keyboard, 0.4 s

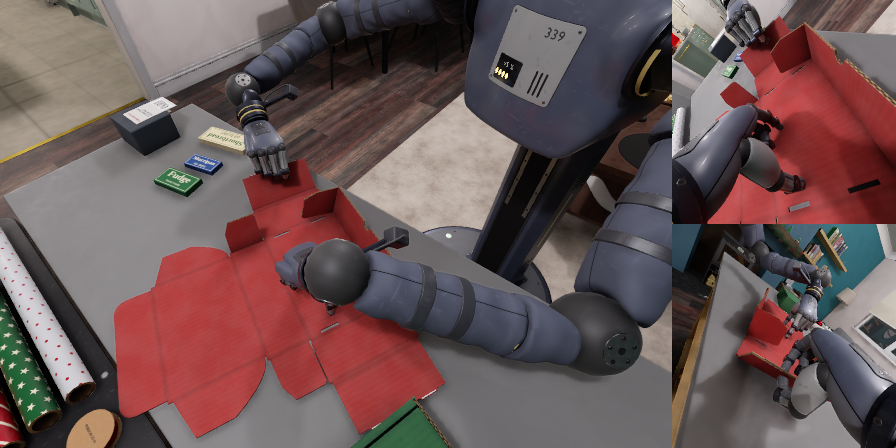R -136 485 545, 17 90 -40, 37 -43 -82, 0, tips 17 33 107, 20 48 106, 7 44 67, -10 40 59, -21 40 53. L -57 510 299, -1 100 -1, 52 0 -86, 54, tips 15 0 125, 15 -93 125, 6 -43 75, -10 -40 66, -21 -39 60. Base. Camera 526, -4 75 66, 100 5 0

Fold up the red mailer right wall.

R> d5 r28 s9 i7 j3 middle 0 0 -3 ring 0 1 -2 little 0 1 -2 L> x15 index 0 0 1
